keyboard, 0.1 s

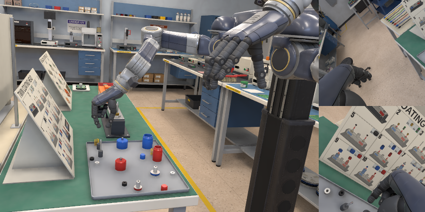R -169 337 957, 1 100 0, -98 1 -20, 6, tips 15 32 124, 15 61 126, 6 44 74, -10 40 66, -21 39 60. L 155 87 551, 0 100 0, 96 0 27, 96, tips 15 12 123, 21 -106 124, 4 -106 125, -13 -107 122, -28 -104 102. Base. Camera 1314, 2 26 97, 100 -8 0

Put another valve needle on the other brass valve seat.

R> f5 s6 q1 x1
